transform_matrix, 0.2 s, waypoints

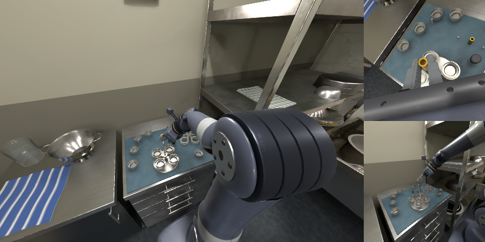R 470 43 226, 49 50 -71, 71 -71 -1, 15. Base. Camera 21 121 671, 73 -30 -61, -38 -93 0
matrix: 0.509 0.708 0.490 0.470 0.502 -0.706 0.500 0.043 0.700 -0.008 -0.714 0.226; gripper: 0.015
base: 0.000 0.000 0.000

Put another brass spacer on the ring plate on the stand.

matrix: 0.528 0.708 0.469 0.470 0.522 -0.706 0.478 0.044 0.669 -0.007 -0.743 0.220; gripper: 0.008
